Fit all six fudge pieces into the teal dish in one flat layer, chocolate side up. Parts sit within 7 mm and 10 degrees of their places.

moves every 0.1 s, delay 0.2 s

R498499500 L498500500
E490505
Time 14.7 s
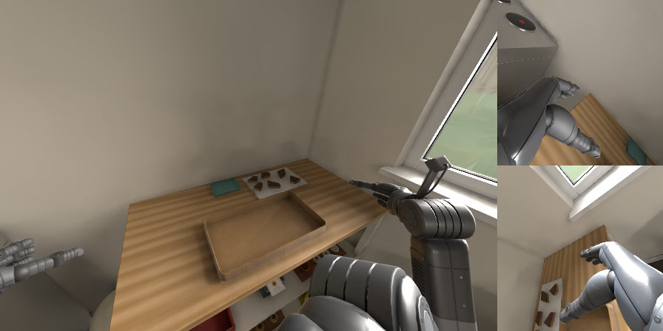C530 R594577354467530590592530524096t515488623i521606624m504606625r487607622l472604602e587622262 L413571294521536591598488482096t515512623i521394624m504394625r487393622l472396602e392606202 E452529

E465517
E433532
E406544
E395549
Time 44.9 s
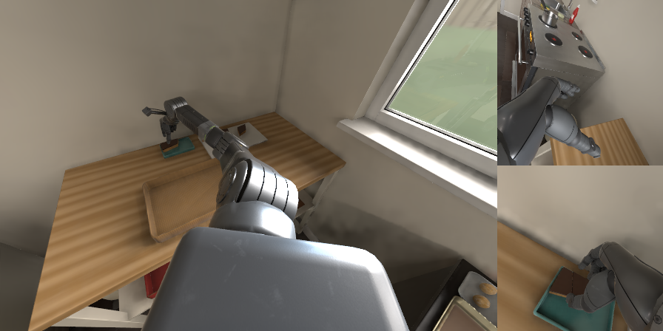C545 R406623416476596485444499583032t515515624i515578625m506543574r490540566l479539560e490590353 L391565234467536587591488540096t515512623i521394624m504394625r487393622l472396602e426600146 E418545

R552496523496507506500t500498500m500500501r500500501l500500501
R553498523497507506500
R553499523497507506500
R553499523497507505500
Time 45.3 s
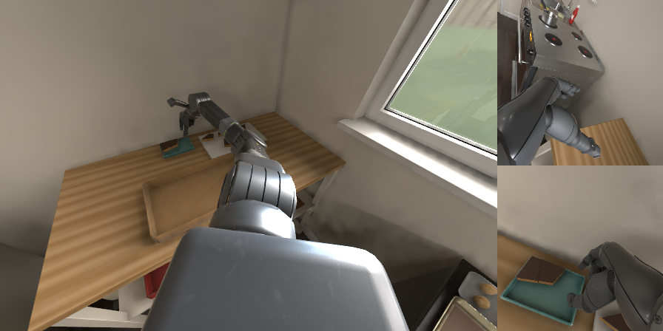C545 R426620425467593482452500588031t515515624i515578625m506543574r490540566l479540560e504589355 L391565234467536587591488540096t515512623i521394624m504394625r487393622l472396602e426600146 E418545

R553500523497507505500
R552500523497507506500
R552500523497507506500
R551502522498506505500
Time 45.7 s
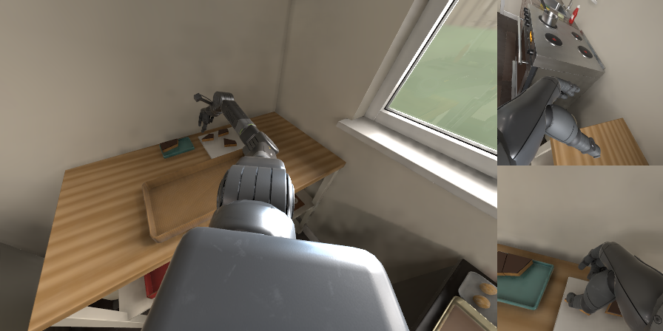C545 R447620435458589482461500592031t515515624i515578625m506543574r490540566l478539560e514591354 L391565233467536587591488540096t515512623i521394624m504394625r487393622l472396602e426600145 E418545

R548503521498506505500
R537508516498505504500
R524510510499504503500
R511508504
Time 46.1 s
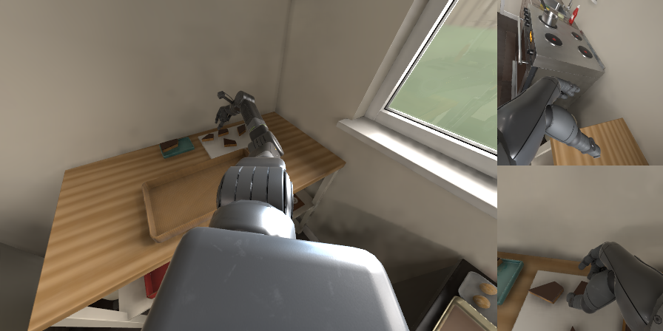C545 R466621444449585483469500595031t515515624i515578625m506543574r490540566l478539560e518590354 L391565233467536587591488540096t515512623i521394624m504394625r487393622l472396602e425600145 E418545

hold
hold
hold
hold
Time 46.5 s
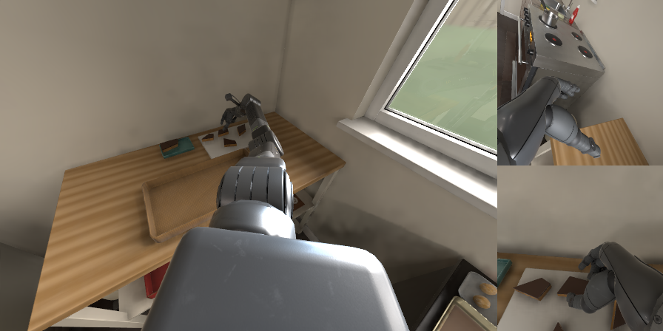C546 R468620444447583483469500595031t515515624i515578625m506543574r490540566l478539560e517585353 L391562231465536587590488541096t515512623i521394624m504394625r487393622l472396602e427597143 E418545

hold
R499499499
hold
hold
R499498499
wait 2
R499503498
R499507498500499499500
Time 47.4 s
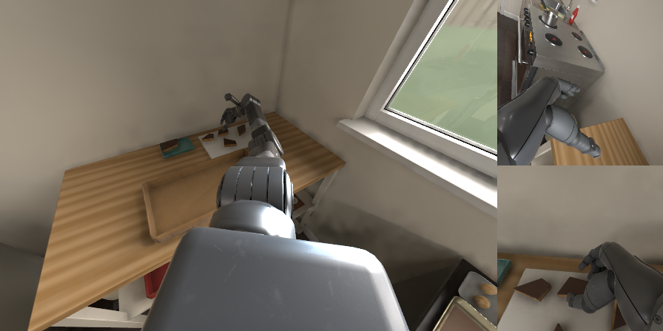C545 R471624446447584484471500596031t515515624i515578625m506543574r490540566l478539560e518589354 L391565233467536587591488540096t515512623i521394624m504394625r487393622l472396602e425600145 E418545

R500513498
R500514499
R500514498
R499510498
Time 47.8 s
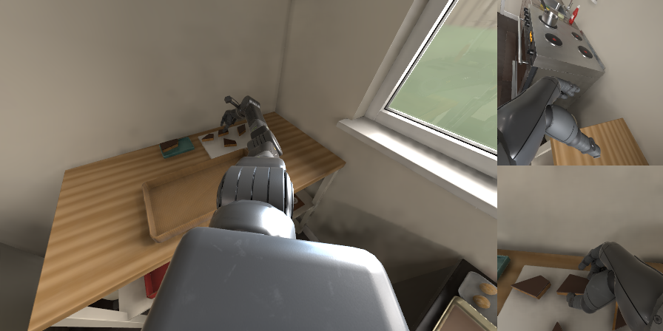C545 R471628446448584484470500595031t515515624i515578625m506543574r490540566l478539560e517589354 L391565233467536587591488540096t515512623i521394624m504394625r487393622l472396602e425600145 E418545

R499506498
hold
hold
Rt500503500i500497500
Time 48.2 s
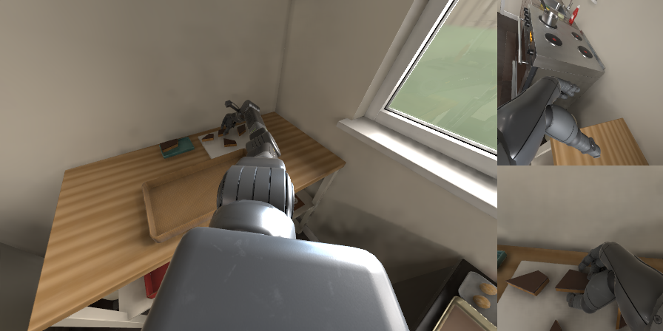C545 R471632446448584484470500595031t515515624i515578625m506543574r490540566l478539560e516590354 L391565233467536587591488540096t515512623i521394624m504394625r487393622l472396602e425600145 E418545

Rt500508500i500492500
Rt500512500i500488500
Rt500508500i500492500
Rt500503500i500496499m500500499l500500499
Rt500507499i501492498m500500497r500500497l500500498
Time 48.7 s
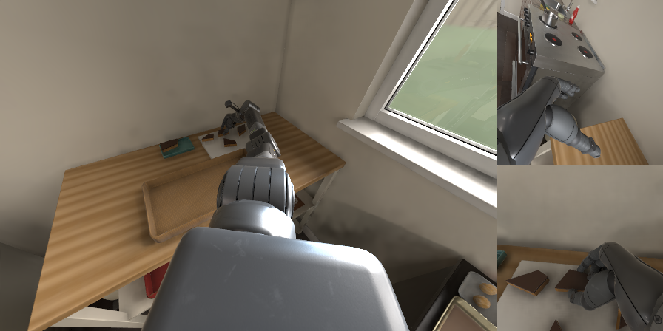C545 R471632446448584484470500595019t515523624i515571626m506543574r490540566l478539560e516590354 L391565233467536587591488540096t515512623i521394624m504394625r487393622l472396602e425600145 E418545

Rt501512497i502487497l501500497
Rm500500497r500500497
R500498499t501515497i501486497m500500497r500500497l501501498
R500496499i501486497m500500497r500500497l501500498
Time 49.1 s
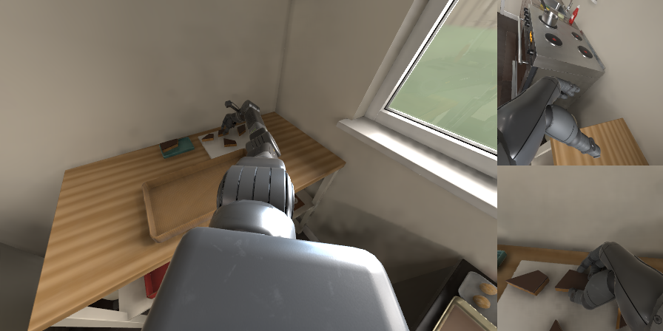C545 R471632446448584483470500595017t515524624i515569625m506543571r490540563l479539557e516590354 L391565233467536587591488540096t515512623i521394624m504394625r487393622l472396602e425600145 E418545

R499492499m500500497r500500497l500500498
R499487499m500500497r500500497l500500498
R500483499
R500482499i502486496m500500497r500501497l500501498
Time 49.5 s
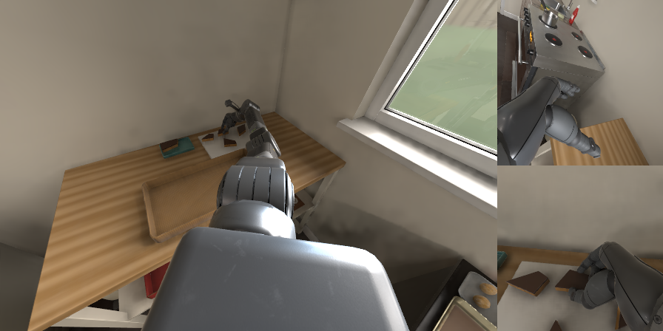C546 R468627444449584483469500595016t515525624i515569625m506543568r490540560l479540555e515586353 L392562231465536587590488541096t515512623i521394624m504394625r487393622l472396602e427597143 E418545

R499484498
R499490498
Rm500501498r499501499l500501498
hold
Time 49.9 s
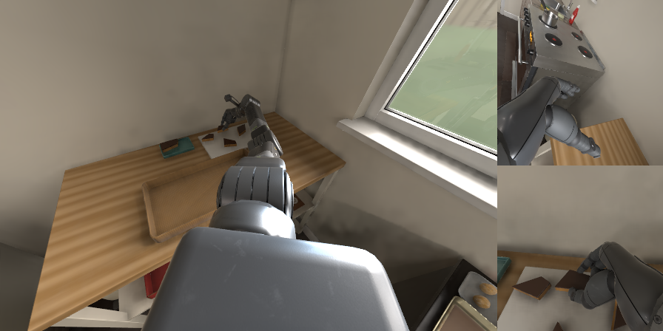C546 R468621444449584483469500595017t515525624i515568625m506543564r491541557l479541552e516585354 L392562231465536587590488541096t515512623i521394624m504394625r487393622l472396602e427597143 E418545

hold
R495492497m500501500r500502499
R489486495500499500500
R476486490500496500500
R463490485500495500500
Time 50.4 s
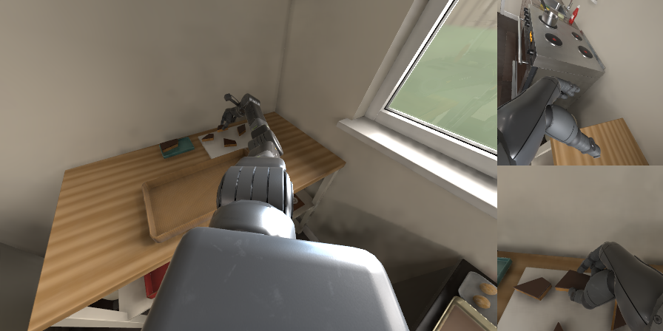C546 R467620444448584483469500595017t515524624i515568625m506545563r490542556l478542551e517585353 L392562231465536587590488541096t515512623i521394624m504394625r487393622l472396602e427597143 E418545

R454494482500494500500
R451498481500494500500e487502501
R450499480500493500500
R451498480500493501500
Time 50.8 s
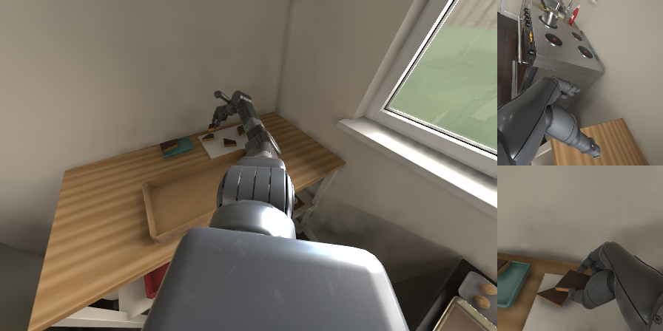C546 R455616439450584480463501593017t515525624i515568625m506545563r490543556l478542551e514586353 L391562231465536587590488541096t515512623i521394624m504394625r487393622l472396602e427597143 E418545

R451497481500493501500
R451499481500494500500
R453502481500494500500
R457506482500495501500
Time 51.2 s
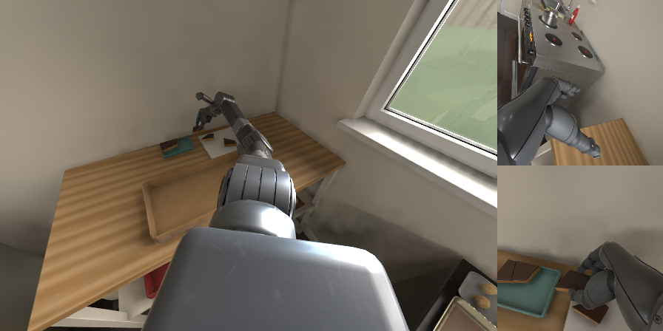C545 R438620433451584476456501590017t515525624i515568625m506545563r490543556l478542551e508590355 L391565233467536587591488540096t515512623i521394624m504394625r487393622l472396602e425600146 E418545

R470512487500496501500
R484514493
R494510497
hold
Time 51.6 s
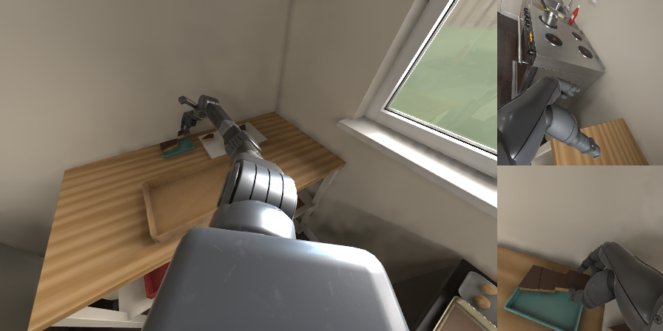C545 R422623427453584472450501586017t515525624i515568625m506545563r490543556l478542551e499590354 L391565233467536587591488540096t515512623i521394624m504394625r487393622l472396602e426600146 E418545

R501498499501500500500
hold
hold
R500500499
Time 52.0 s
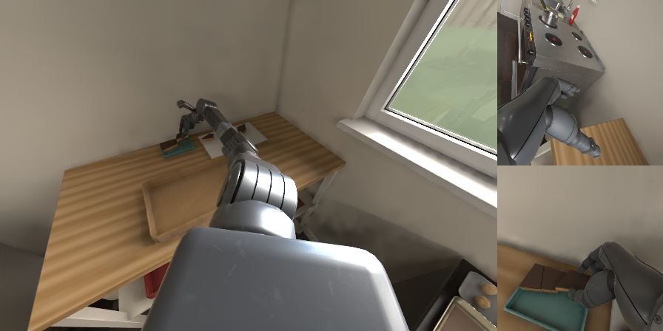C545 R420625432454584471448500585017t515525624i515568625m506545563r490543556l478542551e498591360 L394565239466536587590488541096t515512623i521394624m504394625r487393622l472396602e429600151 E418545

R501502499t500514496
R501504498
R501504498
R501505498
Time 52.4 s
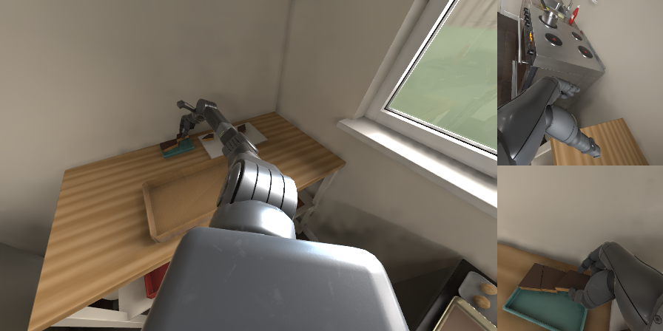C545 R420626427453584472449500586017t515525624i515568625m506545563r490543556l478542551e497592354 L391565233467536587591488540096t515512623i521394624m504394625r487393622l472396602e426600146 E418545

R500505499
R498504498
R497504498
R499504498
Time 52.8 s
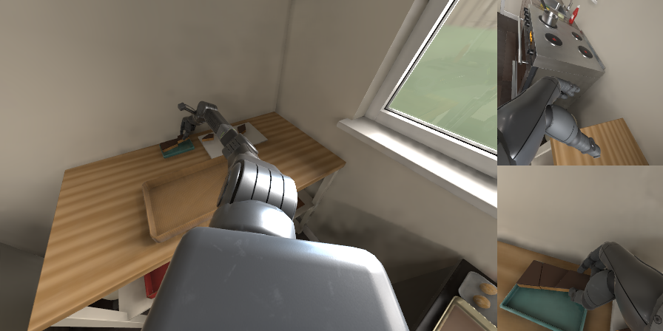C545 R420629427453584472449500586017t514524624i515568625m506545563r490543556l478542551e497592353 L391565233467536587591488540096t515512623i521394624m504394625r487393622l472396602e426600146 E418545

R500504500
R499502502
R499502502
R499503501
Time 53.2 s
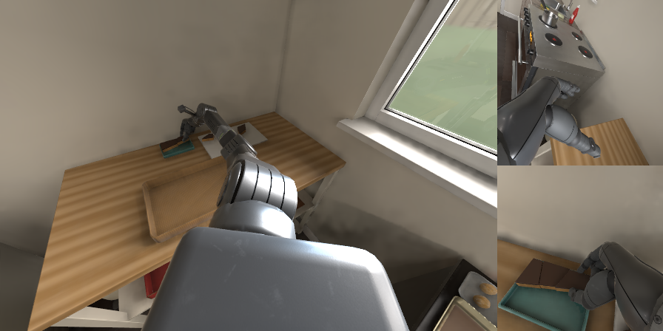C545 R420631427453584472449500586017t514524624i515568625m506545563r490543556l478542551e496593353 L391565233467536587591488540096t515512623i521394624m504394625r487393622l472396602e426600146 E418545

R500503500
hold
hold
hold
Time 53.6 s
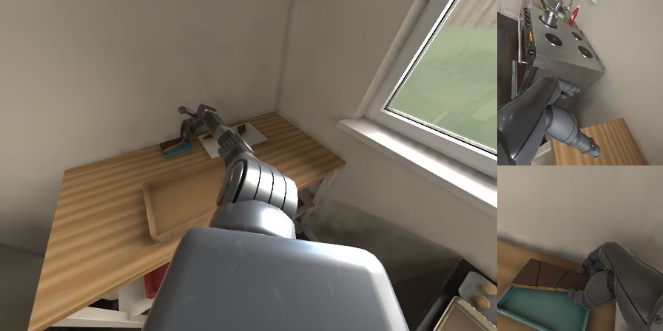C545 R419632428453584472449500586017t514524624i515568625m506545563r490543556l478542551e494592353 L391565233467536587591488540096t515512623i521394624m504394625r487393622l472396602e426600146 E418545

hold
Rt500509498i501493498
Rt500502500i500499500
Rt500499500i500501500
Rt500499500i500501500
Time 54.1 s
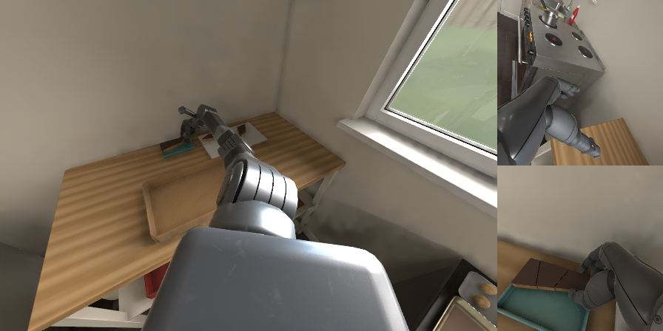C545 R419633428453584472449500586018t514524624i515568625m506545563r490543556l478542551e494592353 L391565234467536587591488540096t515512623i521394624m504394625r487393622l472396602e426600146 E418545

R500499499t500498500i500501500
Rt500498500i500502500
Rt500496500i500505500m500499503r500498502l500499502
Rm500500506r500499504l500499503
Rm500500506r500498507l501498506
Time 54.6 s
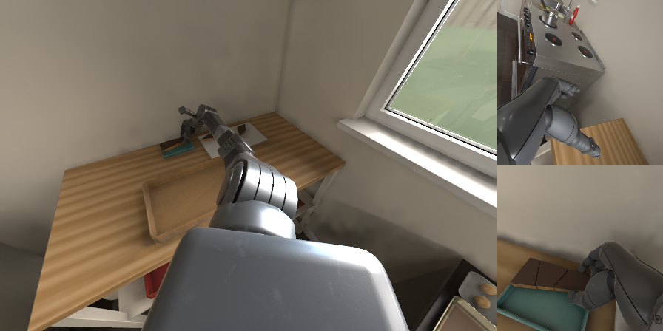C545 R419633428453584472449500586023t514521624i515571625m506545563r490543556l478542551e494592353 L391565234467536587591488540096t515512623i521394624m504394625r487393622l472396602e426600146 E418545

Rm500500506l500499504
R500496498t501500500m500499505r500500504l500500502
R500489498m500499504r500500502l500500502
R504480499t500499500i500502500m500500502r500500502
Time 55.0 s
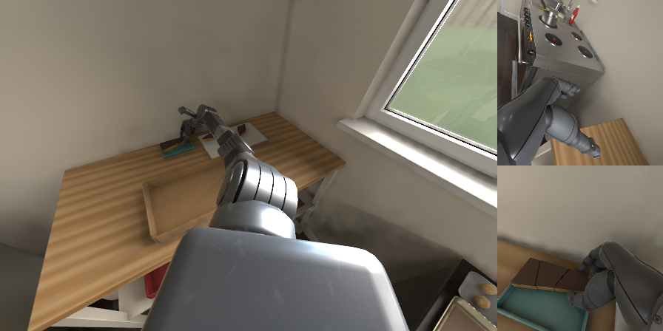C545 R419633428453584472449500586027t514518624i515575625m506544571r490541563l478540556e494592353 L391565233467536587591488540096t515512623i521394624m504394625r487393622l472396602e426600146 E418545

R511471501500499500500m500500501
R521470502500498500500m500500501r500500502l500500502
R534476504500496500500t500499500r500499501
R543486505500496500500l501500501
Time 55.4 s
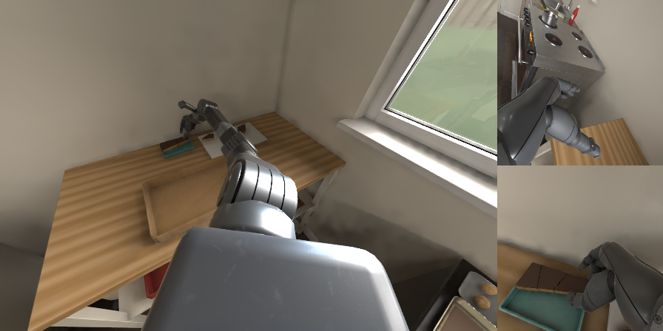C545 R421626434454584472448500585028t515518624i515577625m506544574r490541565l478540558e497591360 L394565239466536587590488541096t515512623i521394624m504394625r487393622l472396602e429600151 E418545

R548493507500495500500
R548498506500495500500
R545500506500496500500
R538504505500496500500
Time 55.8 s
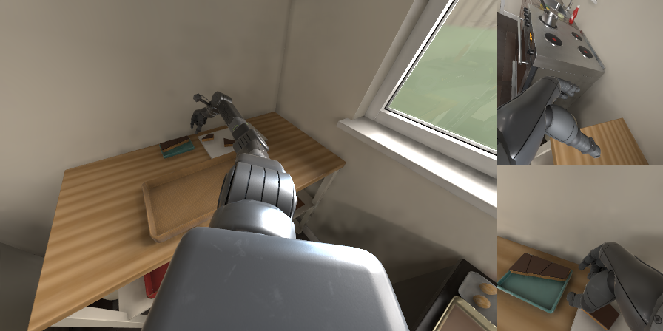C545 R439620431455584470444500583029t515517624i515577625m506544574r490540566l479540559e506589355 L391565234467536587591488540096t515512623i521394624m504394625r487393622l472396602e425600146 E418545

R526508503
R514510500
R505507499
hold
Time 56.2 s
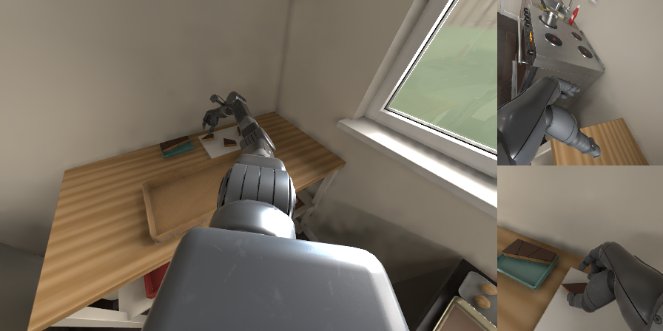C545 R452622433456584468440499580029t515517624i515577625m506544574r490540566l479540559e511588356 L391565233467536587591488540096t515512623i521394624m504394625r487393622l472396602e425600146 E418545

hold
hold
R500503498
R500507498
R500513498499500500500
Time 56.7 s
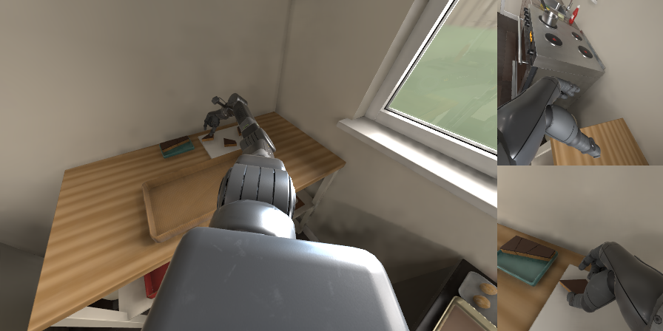C545 R453624433456584468440500580029t515517624i515577625m506544574r490540566l479540559e512588355 L391565233467536587591488540096t515512623i521394624m504394625r487393622l472396602e425600145 E418545

R499515499
R499514499
R499510498
R500505498
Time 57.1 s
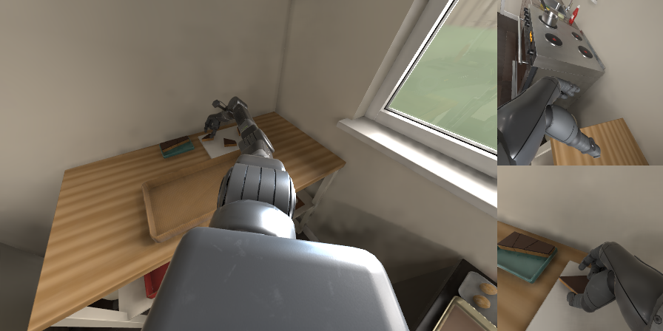C545 R453629432456584467440500580029t515517624i515577625m506544574r490540566l479540559e510589355 L391565233467536587591488540096t515512623i521394624m504394625r487393622l472396602e425600146 E418545

hold
hold
Rt500503500i500497500
Rt500508500i500492500
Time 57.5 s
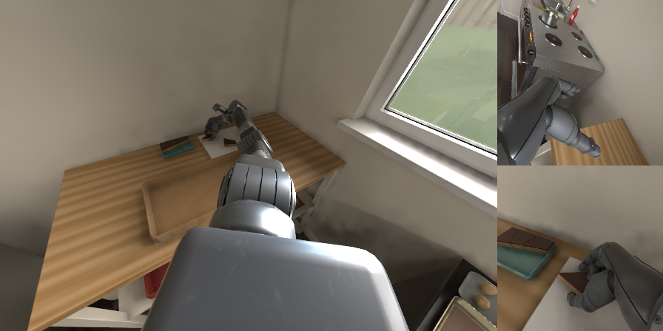C545 R453632432456584467440500580029t515517624i515577625m506544574r490540566l479540559e509589355 L391565233467536587591488540096t515512623i521394624m504394625r487393622l472396602e425600146 E418545

Rt500512500i500488500
Rt500505500i500494500
Rt501504499i501496499m500500499
Rt501508498i502492498m500500497r500500497l500500498
R500498499t501511497i502489497
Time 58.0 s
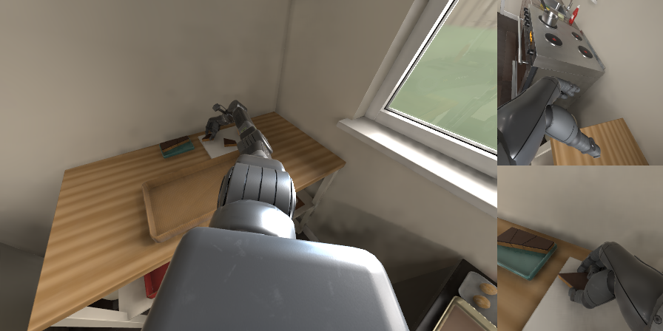C545 R453632432456584467440500580017t515525625i515569626m506544574r490540566l479540559e509589355 L391565233467536587591488540096t515512623i521394624m504394625r487393622l472396602e425600146 E418545

R500496499m500500497r500500497l501500497
R500492499t501512497i501489497m500500497r500500497
R500487498i501489497m500500497r500500497l501500498
R500483498i501488497m500500497r500500497l500500498
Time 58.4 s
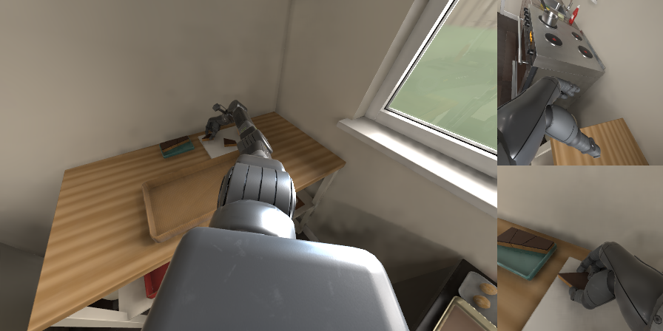C545 R453632432456584467440500580015t515526624i516568625m506544571r490540563l479540557e509589355 L391565233467536587591488540096t515512623i521394624m504394625r487393622l472396602e425600145 E418545

R500482498m500500497r500500497l500500498
R500485499t501512497m500500497l500500498
R499490499m500500497r500501498l500501498
hold
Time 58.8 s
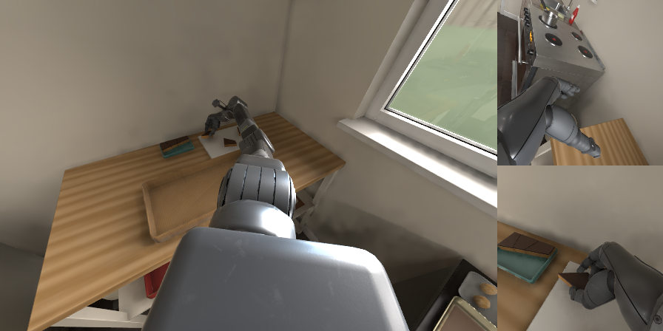C545 R453627432456584467440500580014t515527624i515567625m507544568r490540560l479540555e511589355 L391565233467536587591488540096t515512623i521394624m504394625r487393622l472396602e425600145 E418545

Rm500501498l500501498
Ri502488497m500501498r499501499
hold
R500499498500501500500
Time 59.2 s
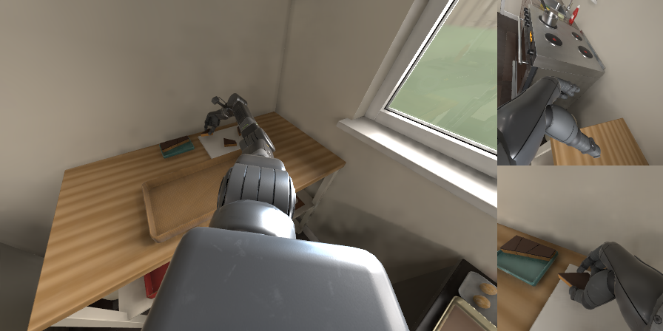C545 R453624432456584467440500580014t515527624i515567625m507544564r491540558l479541552e511588356 L391565233467536587591488540096t515512623i521394624m504394625r487393622l472396602e425600145 E418545

R500499498500505500500r500501499l500501500
R501499498500510499500
R501499498500515499500e519515490
R501498498500518500500
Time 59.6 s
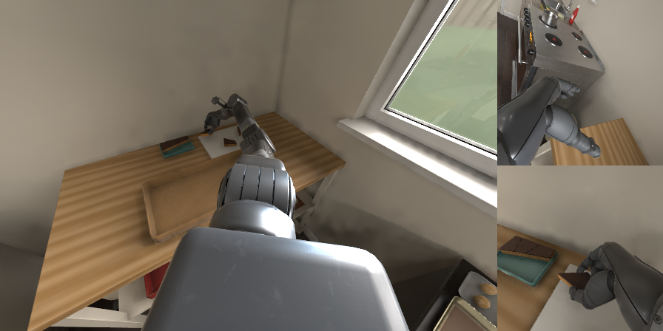C545 R453624432455584468442500582015t515527624i516567625m507545563r490541557l478541551e512589355 L391565233467536587591488540096t515512623i521394624m504394625r487393622l472396602e425600145 E418545

R501498497500519501500
R500498497501520501500
R500499497501521500500
R500499498500520500500
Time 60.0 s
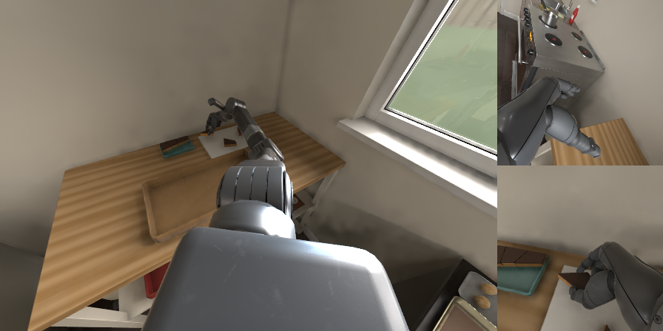C545 R453624432451584477459501591015t515527624i516567625m507545563r490542556l478542551e520596350 L391565233467536587591488540096t515512623i521394624m504394625r487393622l472396602e425600145 E418545

R499499498499520500500
R499499498500520500500
R499499497500520500500
R499499497500521500500
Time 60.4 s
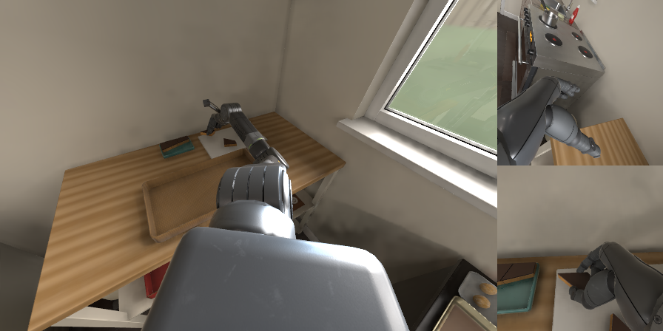C545 R453624433446584494489500599015t515527624i516567625m507545563r490542556l478542551e523601346 L391565233467536587591488540096t515512623i521394624m504394625r487393622l472396602e425600146 E418545

R499499497500521500500
R499499498500520500500
R499499498500520500500
R498499498500520500500
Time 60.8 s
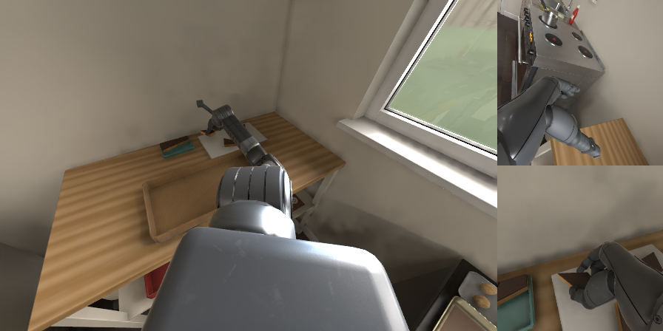C545 R453624432446584509518500598015t515527624i516567625m507545563r490542556l478542551e521606343 L391565233467536587591488540096t515512623i521394624m504394625r487393622l472396602e425600146 E418545

R498500497500520500500
R498500498500520499500
R499499498500520499500t502512497i501488497r500501499
R499499498500520500500
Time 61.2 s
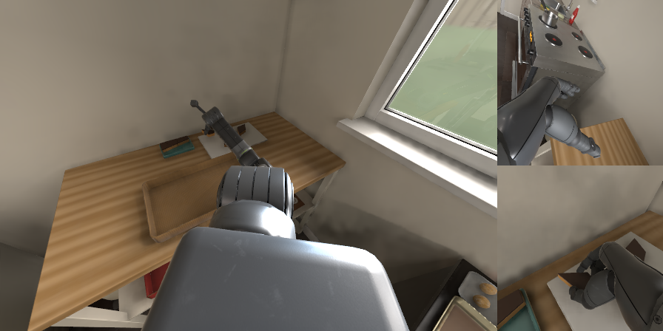C545 R453625433450584522541501591015t515527624i516567625m507545563r490542556l478542551e515609341 L391565234467536587591488540096t515512623i521394624m504394625r487393622l472396602e425600146 E418545

R499500498500520500500e480499502
R498500498500521500500
R498500498500521500500
R498501498500520500500
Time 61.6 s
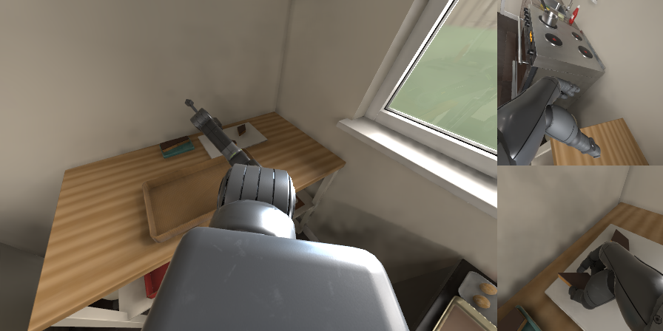C545 R453625433459584536567501574015t516527624i515567625m507545563r490543556l478542551e508610341 L391565234467536587591488540096t515512623i521394624m504394625r487393622l472396602e425600146 E418545

R498502498500518499500
R499504499500515499500
R499510499500509500500
R500513499500504500500
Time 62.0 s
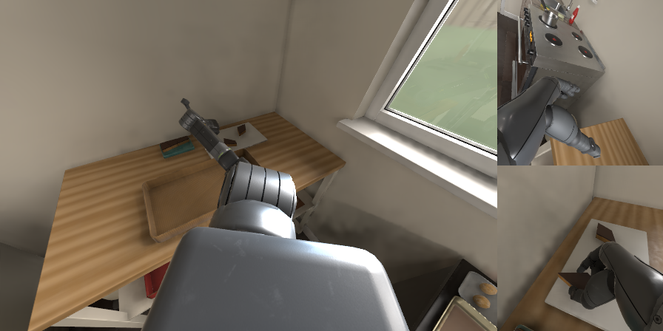C545 R453626433471584546585500553015t516527624i515567625m507545563r490543556l478542551e498609342 L391565234467536587591488540096t515512623i521394624m504394625r487393622l472396602e426600146 E418545

R500512498
R500508498
R500504499500500500500
hold
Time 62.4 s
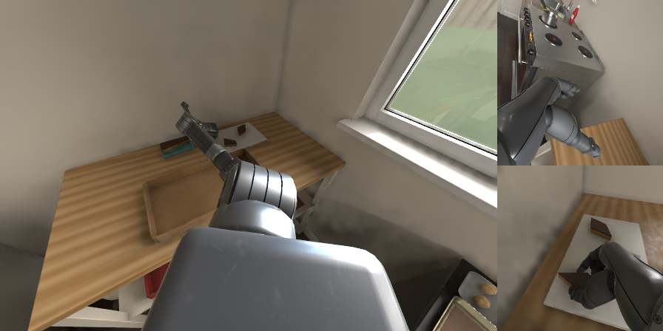C545 R453630433475584548589500546015t516527624i515567625m507545563r490543556l478542551e494609341 L391565234467536587591488540096t515512623i521394624m504394625r487393622l472396602e426600146 E418545

R500498499
hold
Rt501509498i501491498
Rt500503499i500497499
